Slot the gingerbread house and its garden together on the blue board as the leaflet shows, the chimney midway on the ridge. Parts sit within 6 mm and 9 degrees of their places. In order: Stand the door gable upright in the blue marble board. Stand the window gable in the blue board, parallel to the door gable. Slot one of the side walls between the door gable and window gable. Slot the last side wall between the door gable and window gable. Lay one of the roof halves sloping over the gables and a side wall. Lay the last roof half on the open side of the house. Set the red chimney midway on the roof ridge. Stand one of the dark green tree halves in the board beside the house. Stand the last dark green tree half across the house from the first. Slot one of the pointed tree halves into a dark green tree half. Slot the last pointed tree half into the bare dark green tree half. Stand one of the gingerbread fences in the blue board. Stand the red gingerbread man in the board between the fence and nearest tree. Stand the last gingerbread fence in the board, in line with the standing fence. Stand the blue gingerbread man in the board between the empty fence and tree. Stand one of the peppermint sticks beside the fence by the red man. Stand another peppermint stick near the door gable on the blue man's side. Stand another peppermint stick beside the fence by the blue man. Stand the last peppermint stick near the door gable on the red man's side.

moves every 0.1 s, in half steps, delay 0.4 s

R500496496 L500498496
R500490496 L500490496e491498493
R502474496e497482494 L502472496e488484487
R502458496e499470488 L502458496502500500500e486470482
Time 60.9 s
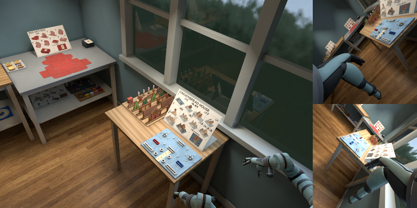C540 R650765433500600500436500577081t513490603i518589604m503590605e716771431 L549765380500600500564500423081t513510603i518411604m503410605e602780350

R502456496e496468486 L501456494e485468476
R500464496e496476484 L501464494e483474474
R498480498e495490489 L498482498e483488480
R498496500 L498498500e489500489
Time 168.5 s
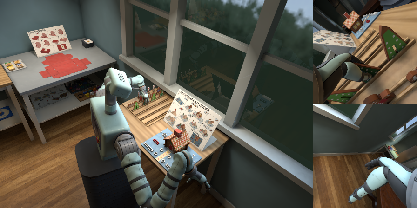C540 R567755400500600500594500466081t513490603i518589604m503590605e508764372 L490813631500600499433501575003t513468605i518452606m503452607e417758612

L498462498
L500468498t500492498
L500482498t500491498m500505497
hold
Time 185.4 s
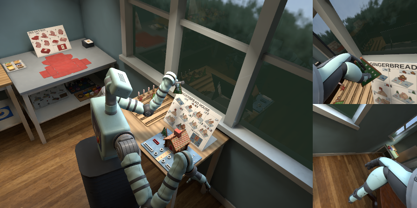C540 R568755399500600500594500466081t513490603i518589604m503590605e508764372 L552735575535594502491506401003t512467604i518451606m503452606e498759544

L525520406500534500500e495510511
L525524406500534498500e499506526
L525530408500534498500e502500546
L525536410500532498500e506484564
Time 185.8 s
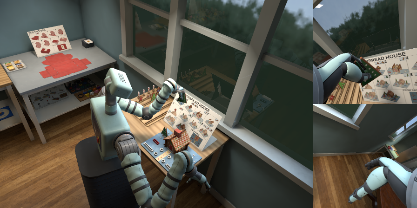C540 R568755400500600500594500466081t513490603i518589604m503590605e508763372 L559737552535593494464508407003t512467604i518451606m503452606e497761538

L526542412498530500500e509470571
L524548416498528500500e510458565
L521554421498526498500e510454551
L521560425498522498500e510456531
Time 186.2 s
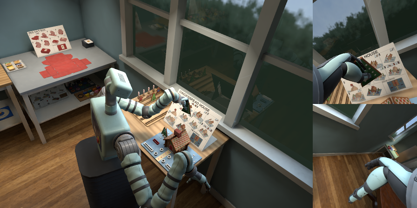C540 R568755399500600500594500466081t513490603i518589604m503590605e508763372 L565743531534593487441510420003t512467604i518451606m503452606e497763542

L520568431498512500500e510478497
L518574435e506502469
L515580442e499516462
L514584450e500508468
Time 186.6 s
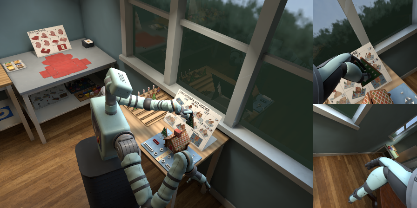C540 R568755400500600500594500466081t513490603i518589604m503590605e508763372 L570755512531593481427511433003t512467604i518451606m503452606e499755555

L511590460498500498500e506490479
L508596469e508480485
L504590481e508478485
L503582492e506480483
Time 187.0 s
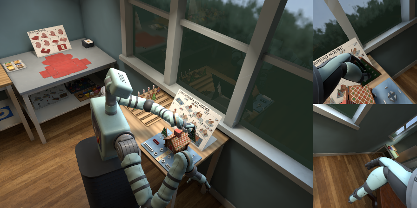C540 R568755399500600500594500466081t513490603i518589604m503590605e508763372 L575772497530593480424510436003t512467604i518451606m503452606e500754550

L502568500e504486483
L498552502e502494486
L496528502e501498490
hold
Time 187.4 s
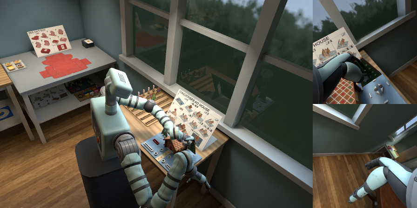C540 R568755400500600500594500466081t513490603i518589604m503590605e508763372 L576793490530593480424511436003t512467604i518451606m503452606e501751546

L498496502
hold
L498498500
L496506500500500498500
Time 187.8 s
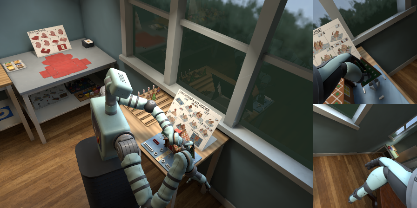C540 R568755399500600500594500466081t513490603i518589604m503590605e508763372 L577803490530593479424511436003t512467604i518451606m503452606e502749543

L496516502502500498500
L496522502502500498500
L496524500
L496522500
L496518500
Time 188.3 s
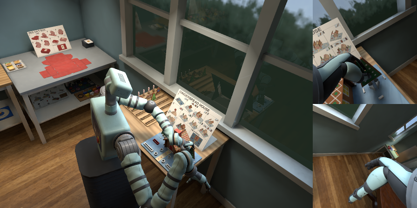C540 R568755399500600500594500466081t513490603i518589604m503590605e508763372 L577805490531593479424511436003t512467604i518451606m503452606e502749543

L498510502
hold
hold
Lt499498499i500503499m500504498
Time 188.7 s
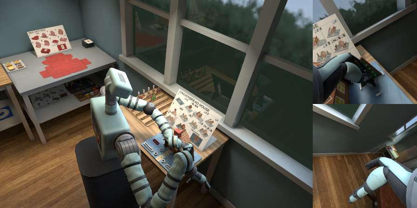C540 R568755400500600500594500466081t513490603i518589604m503590605e508763372 L577810490531593480424512436003t512467604i518451606m503452606e501753541

Lt500499500i500501500m500501500
Lt500501500i500499500m500499500
L494492503i500498500m500498500
L491472509t500501500i500497500m500498500
L486448516t500502500i500497500m500497500
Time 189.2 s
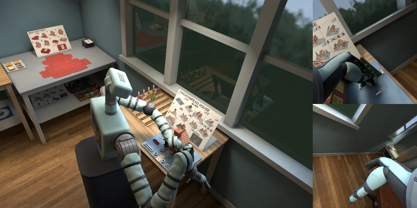C540 R568755400500600500594500466081t513490603i518589604m503590605e508763372 L577812490532593480424512436003t512467604i518451606m503452606e500753540

L481426523t500505500i500495500m500494500e510464547
L477410527t500508500i500494499m500493499e508454551
L481400526i500496499e506450546
L483394526m501498499e505448540
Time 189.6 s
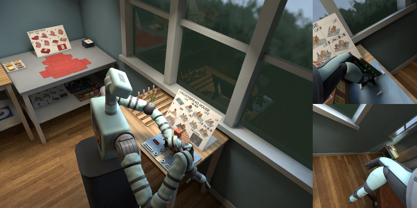C540 R568755399500600500594500466081t513490603i518589604m503590605e508763372 L576809491532593480424512436006t513469605i518449606m503450606e501753543

L480400537e500450548
L476408553
L468420568500506502500
L464434581502510502500
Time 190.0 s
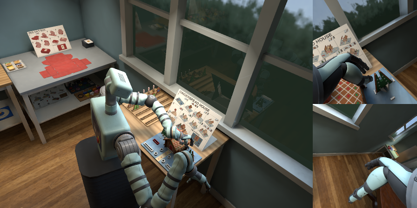C540 R568755400500600500594500466081t513490603i518589604m503590605e508763372 L573791496532593480424512436019t512476605i518444605m503444606e502744554

L460446589502516504500
L459454594503524506500
L459464596505528507500
L457470598505528507500
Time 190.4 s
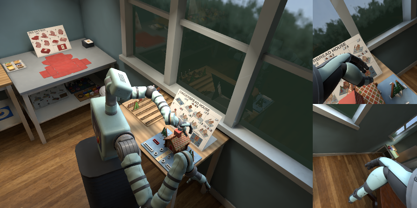C540 R568755399500600500594500466081t513490603i518589604m503590605e508763372 L568772507531593479423512437021t512477605i518443605m504444605e500734568

L458476600505530505500
L458482602507532505500
L456486602507532505500
L456490600507534505500
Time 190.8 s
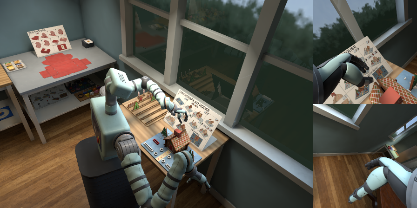C540 R568755400500600500594500466081t513490603i518589604m503590605e508764372 L559762527525594477414511451021t512477605i518443605m504444605e489730589

L456494600509534505500
L458496600509534505500
L458500600509536505500
L457502598508536503500
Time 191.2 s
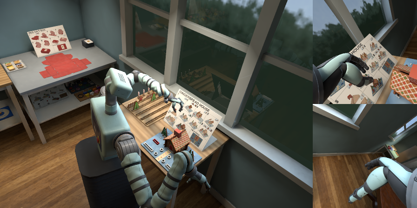C540 R568755400500600500594500466081t513490603i518589604m503590605e508764372 L550759548516596477404509473021t512477605i518443605m504444605e469729606

L456506598510536503500
L456508598510536503500
L457510598510536501500
L457514598510536501500
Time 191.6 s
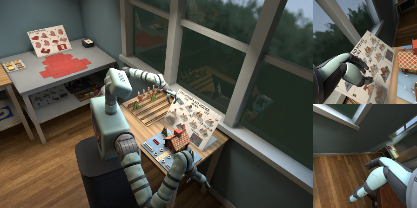C540 R568755400500600500594500466081t513490603i518589604m503590605e508764372 L541758570507598480400507499021t512477605i518443605m504444605e450728615

L457518596510536501500
L457520596510534501500
L457522594510532499500
L457526594510532499500
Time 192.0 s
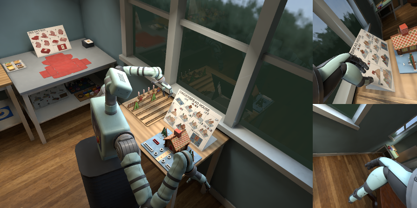C540 R567755400500600500594500466081t513490603i518589604m503590605e508764372 L532760592501599485404505526021t512477605i518443605m504444605e438729617

L457532592508532499500
L459536590508530499500
L460542587510528499500
L462550585510524499500
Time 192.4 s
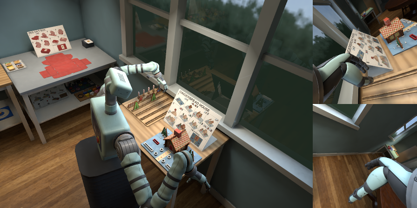C540 R568755400500600500594500466081t513490603i518589604m503590605e508764372 L524764611499600491412503547021t512477605i518443605m504444605e434732618

L466558571506518499500
L474560553504512502500
L484558532
L494550513
